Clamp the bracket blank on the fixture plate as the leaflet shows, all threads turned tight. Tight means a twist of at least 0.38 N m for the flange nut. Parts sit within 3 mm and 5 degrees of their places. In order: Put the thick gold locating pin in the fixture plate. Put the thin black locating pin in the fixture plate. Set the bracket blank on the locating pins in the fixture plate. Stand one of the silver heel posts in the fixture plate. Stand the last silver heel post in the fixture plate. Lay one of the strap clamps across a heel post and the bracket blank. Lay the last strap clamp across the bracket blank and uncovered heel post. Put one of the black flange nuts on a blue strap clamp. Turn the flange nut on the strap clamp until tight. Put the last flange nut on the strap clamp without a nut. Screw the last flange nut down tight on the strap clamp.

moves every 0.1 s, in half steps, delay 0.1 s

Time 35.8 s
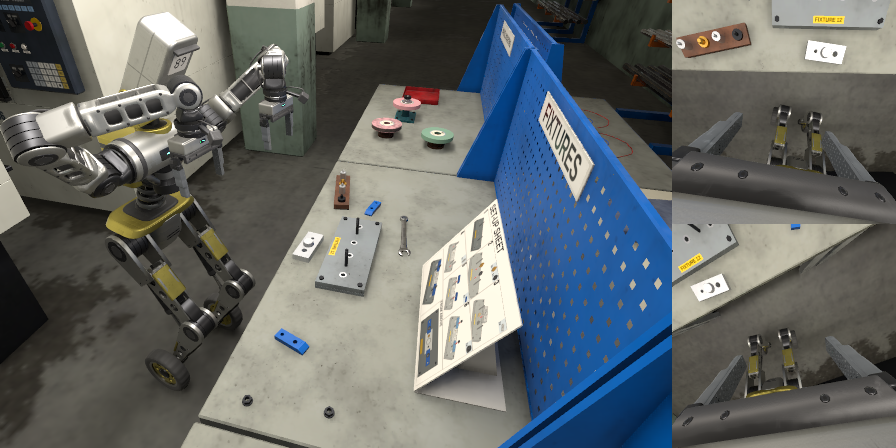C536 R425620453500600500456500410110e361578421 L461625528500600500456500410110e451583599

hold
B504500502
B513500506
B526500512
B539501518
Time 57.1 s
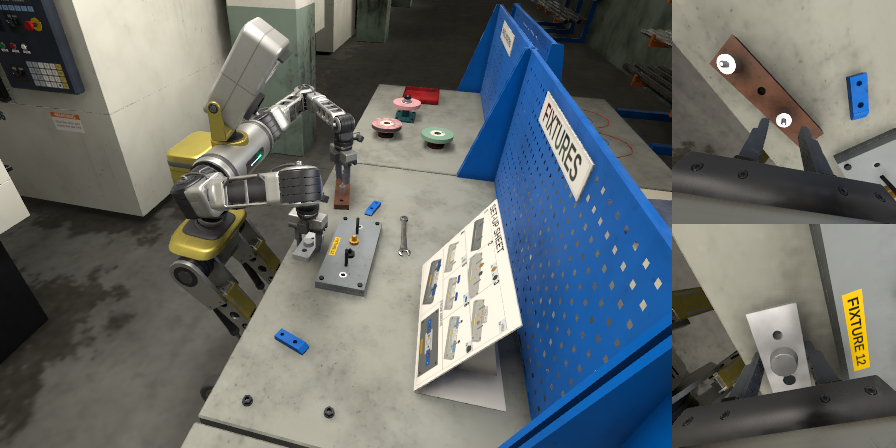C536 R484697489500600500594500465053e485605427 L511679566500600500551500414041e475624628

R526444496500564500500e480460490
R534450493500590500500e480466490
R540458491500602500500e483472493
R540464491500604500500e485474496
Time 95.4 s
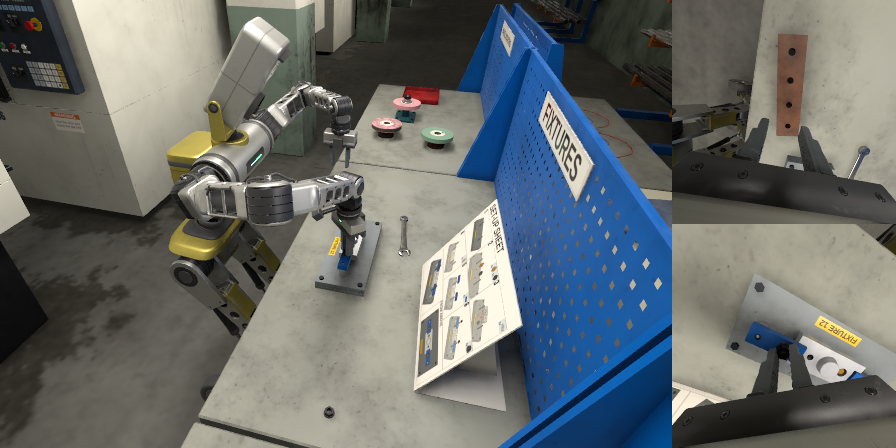C536 R513679463501600501465500594016e472601407 L509665567500600500597500476042e473621629

R496500498500620503500e498474514
R496500498501620502500
R496500498501620502500
R497500500500620503500
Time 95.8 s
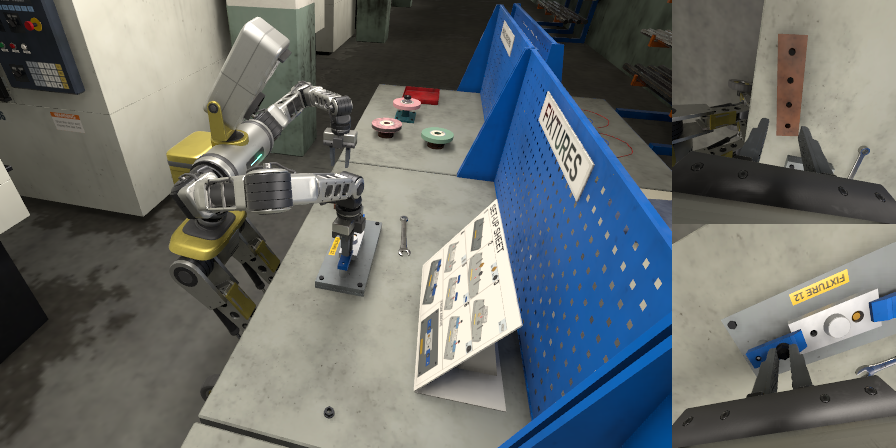C536 R513679462501600500559499581016e472595410 L509665567500600500597500476042e473621629

R497500500500620503500e498472521
R497500500500622500500
R497500500500614500500
R498498501500580500500
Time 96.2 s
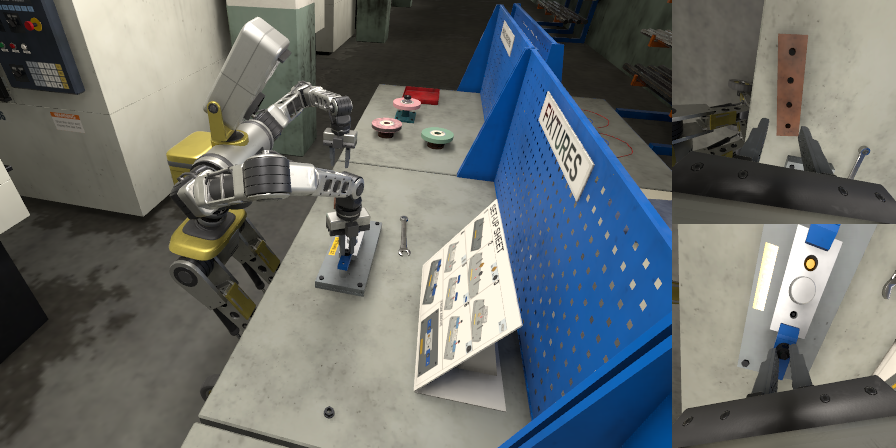C536 R513679462501600500600499506016e471590414 L509665567500600500597500476042e473621629

R498498501500542500510
R498498501500516500500
hold
hold
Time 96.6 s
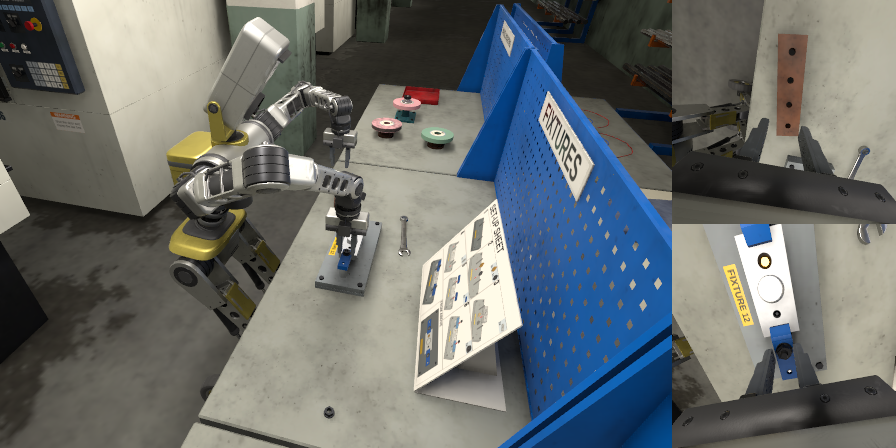C536 R513679462501600500597499477026e471588415 L509665567500600500597500476042e473621629

R502500499500492500500
R500500500500452500500
R500500500500408500500
R500502500498384501500
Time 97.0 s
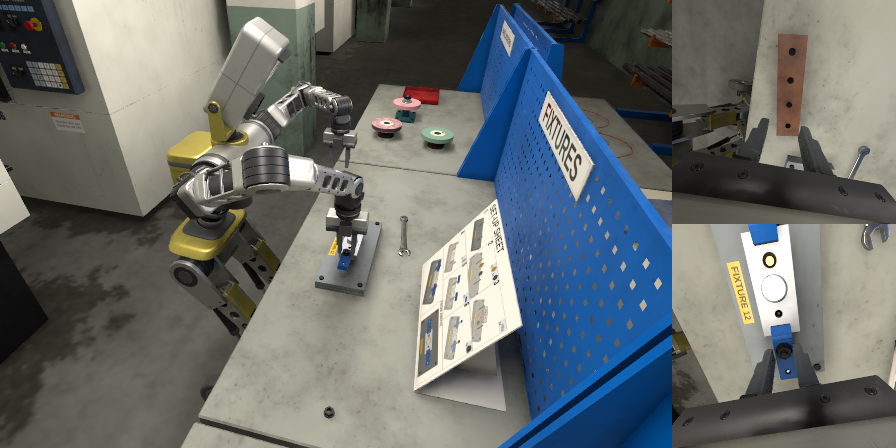C536 R513679462501600500600499491026e471589414 L509665567500600500597500476042e473621629

R502502499500380500500
R500500500500380500500e502522486
R500500500500380500500
R500500500500378500500
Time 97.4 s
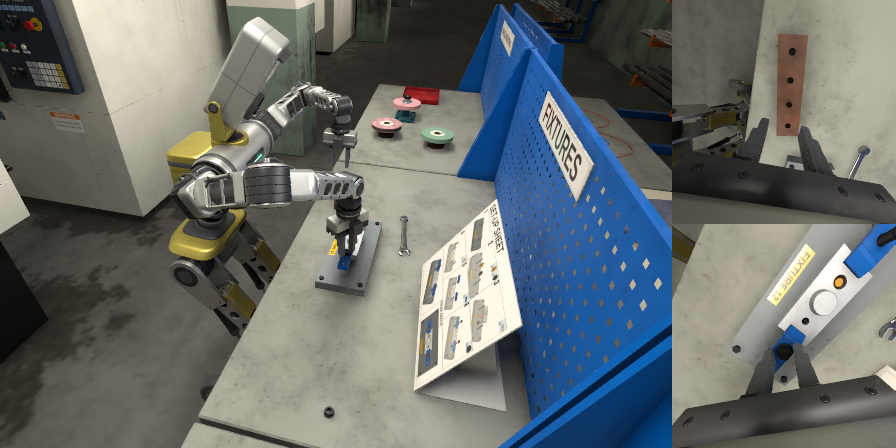C536 R513679462500600500572500570026e472595410 L509665567500600500597500476042e473621629

R500500500500380500500
R500500500500380500500e502518489
R500500500500380500500
R500500500500380500500
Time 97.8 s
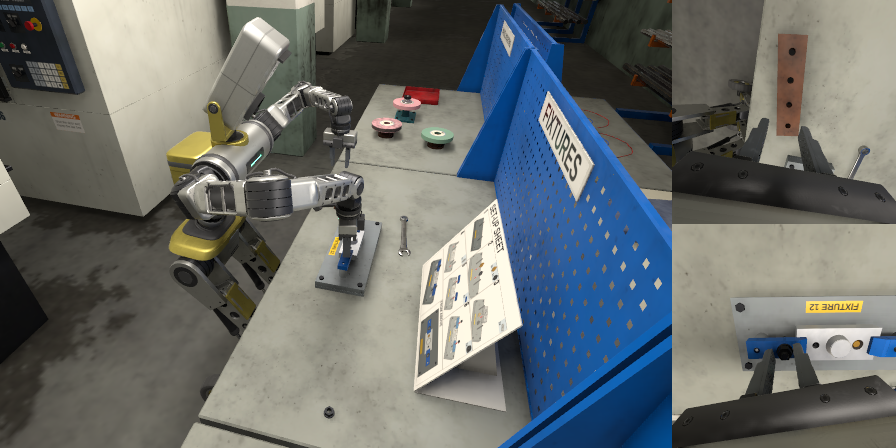C536 R513679462500600500492500600026e472600407 L509665567500600500597500476042e473621629

R500500500500380500500e501514494
R500500500500380500500
R500500500500380500500
R500500500500378500500
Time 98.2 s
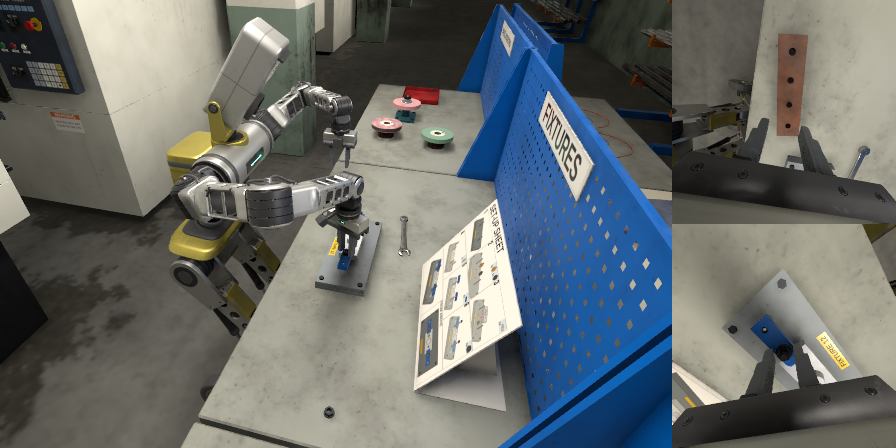C536 R513679462500600500418500557026e473603406 L509665567500600500597500476042e473621629

R500500500500378500500e501514494
R500500500500380500500
R500500500500380500500
R500502500500380500500e501514494
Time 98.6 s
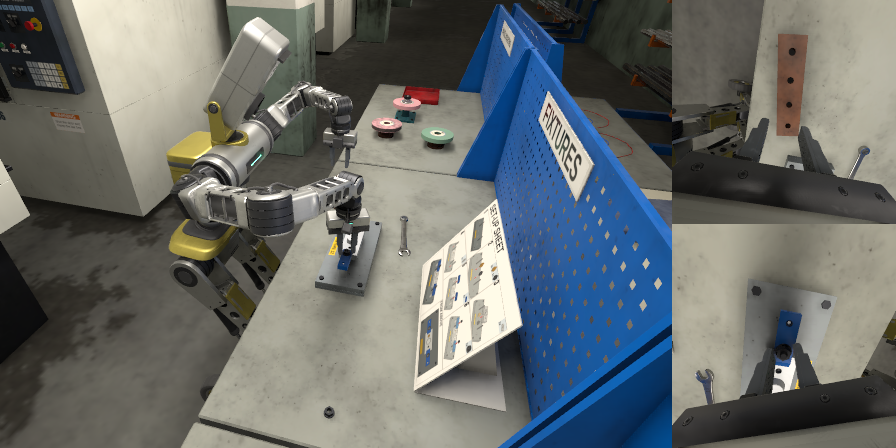C536 R513679462500600500408500462026e473608404 L509665567500600500597500476042e473621629

R500502500500380500500
R500500500500380500500
R500500500500380500500e500510497
R500500500500380500500
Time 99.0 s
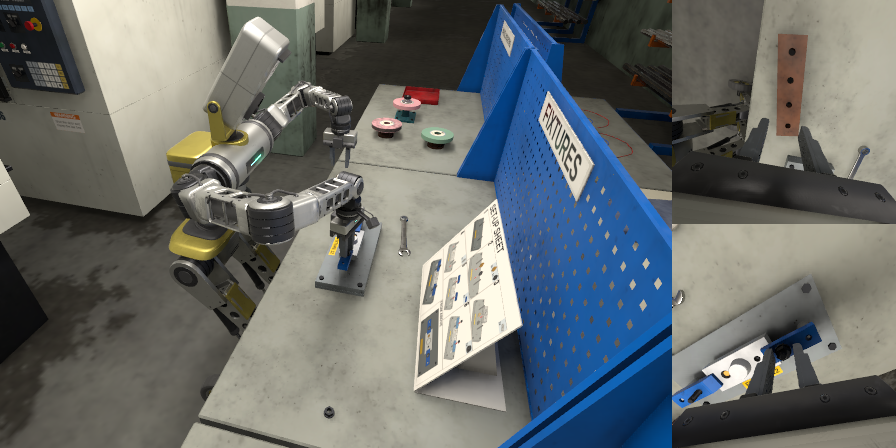C536 R513679462500600500460500408026e473610403 L509665567500600500597500476042e473621629

R500500500500386500500
R500500500500418500500
R500500500500456500474
R500500500500484500500
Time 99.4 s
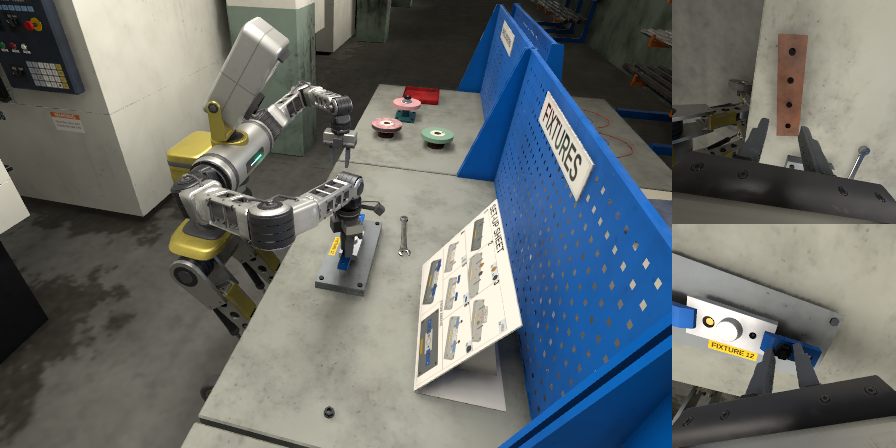C536 R513679462500600500535500406026e473613403 L509665567500600500597500476042e473621629

R500500500
hold
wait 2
R500500500500550500500e500490503
R500500500500598500500
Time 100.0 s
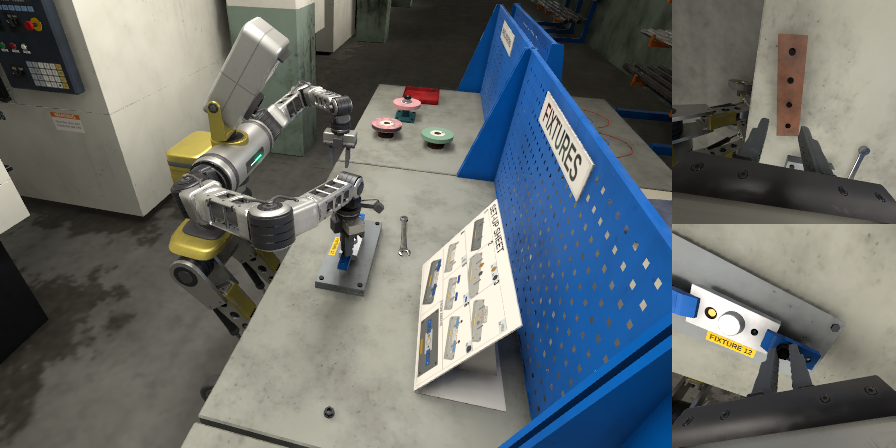C536 R513679462500600500542500409016e473613403 L509665567500600500597500476042e473621629

R500500500500618500500
R500500497500620500500e499484506
R500500497500620500500
R500500497500620500500
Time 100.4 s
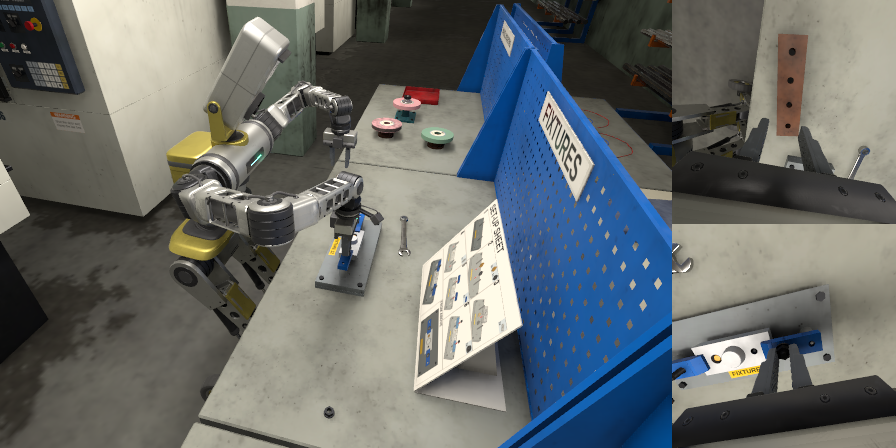C536 R513679463500600500466500406016e473610404 L509665567500600500597500476042e473621629

R500500497500620500500
R500500497500622500500e499484506
R500500497500622500500
R499500496501622502500
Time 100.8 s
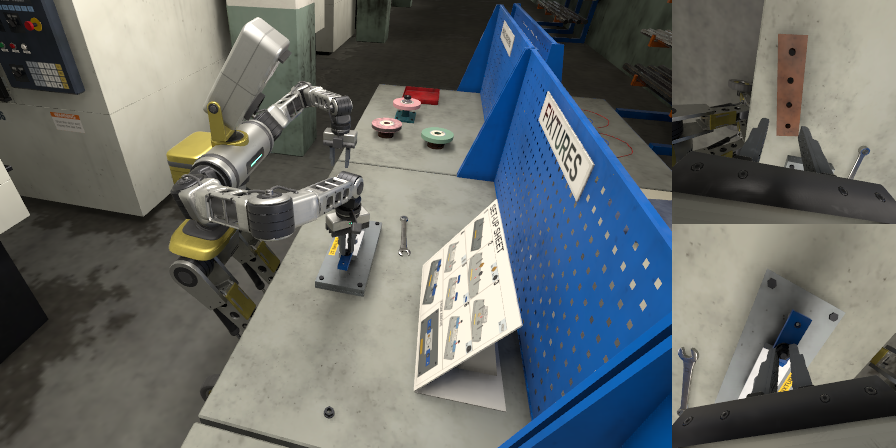C536 R513679463500600500406501467016e473607404 L509665567500600500597500476042e473621629

R499500496501620502500e496480505
R498500497498620501500
R498500497498620501500
R498500497498622501500
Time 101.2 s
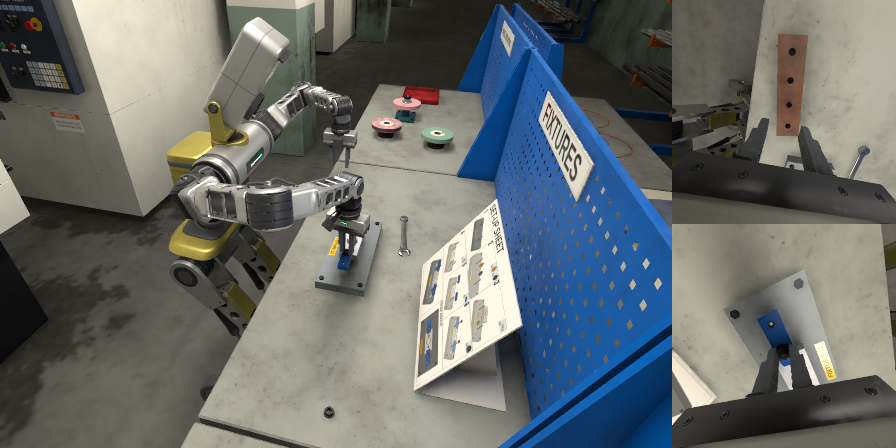C536 R513679463500600501421500561016e472603406 L509665567500600500597500476042e473621628

R498500497498622501500
R498500497500620503500e498478511
R496500498500620503500
R496500498498620501500
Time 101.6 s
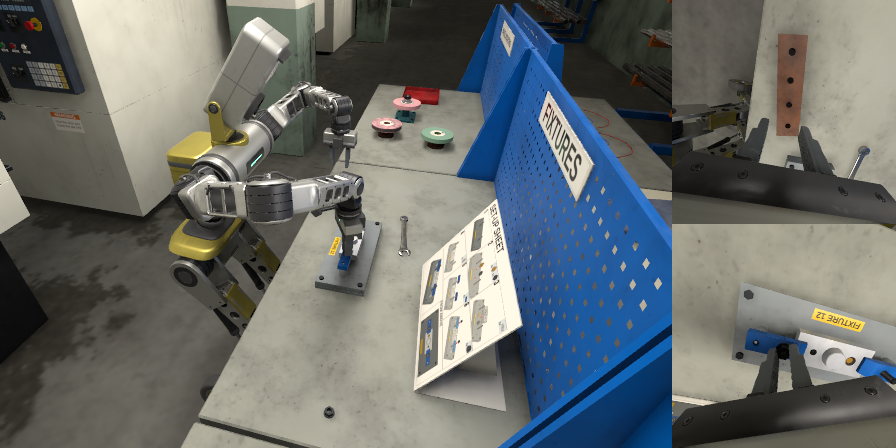C536 R513679462500600500497500600016e472599408 L509665567500600500597500476042e473621628

R496500498500620500500
R497500500500622500500
R497500500501622502500e498472518
R497500500501620502500
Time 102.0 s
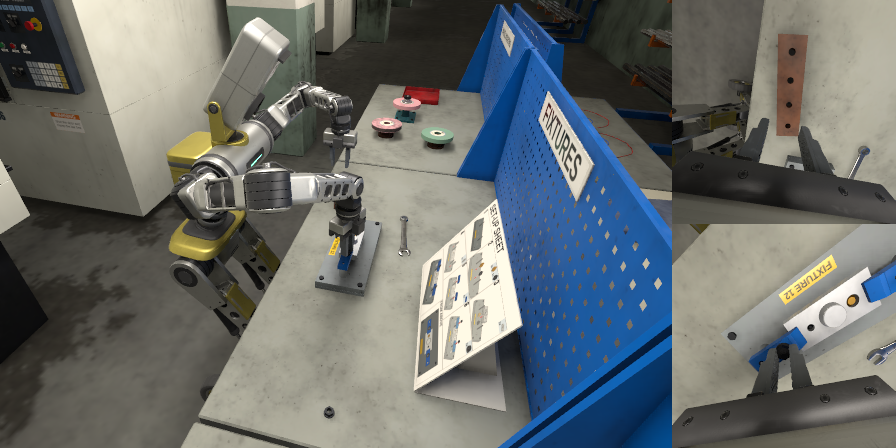C536 R513679462501600500568499574016e472596410 L509665567500600500597500476042e473621628

R497500500501620502500
R497500500501614502500
R497500500500580503500
R498500501500542503510
